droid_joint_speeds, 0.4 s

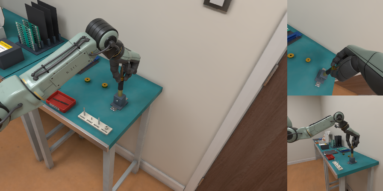R joints 33 19 95 6 -77 -9, 614 -299 151, 0 1 -100, 92 -39 0, 8, tips 19 42 148, 31 70 149, 7 68 149, -14 51 68. Torso joints 717. Camera -31 -483 702, 72 10 -69, 25 -96 13

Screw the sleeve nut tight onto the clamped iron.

[-0.32, 0.01, -0.02, -0.95, -0.15, 1.47, 1.00, 0.000, 0.000, 0.000, 0.000, 0.000, 0.000, 0.000, 0.000, 0.000, 0.000, 0.000, 0.000, 0.000]
